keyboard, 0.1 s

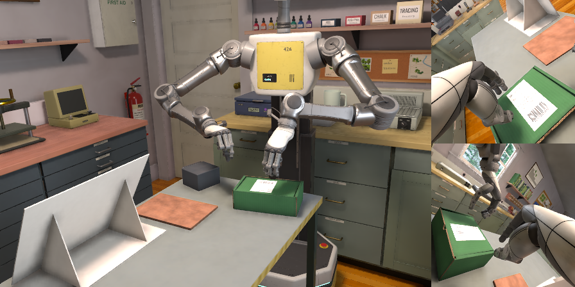R 29 470 1346, 23 85 -48, 36 -53 -77, 7, tips 15 32 135, 17 64 136, 7 47 81, -11 44 71. L 180 485 1243, -1 99 13, 56 -10 82, 46, tips 14 -21 134, 25 -82 136, 6 -83 136, -12 -82 132. Base. Camera 637, -1 30 96, 100 5 0

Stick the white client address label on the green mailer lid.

R> a11 r9 w11 z10 thumb 0 -3 0 index 0 4 0 L> d23 r5 s2 k2 e2 j1 z18 thumb -1 3 0 index 0 -3 0 middle 0 -3 0 ring 0 -3 0
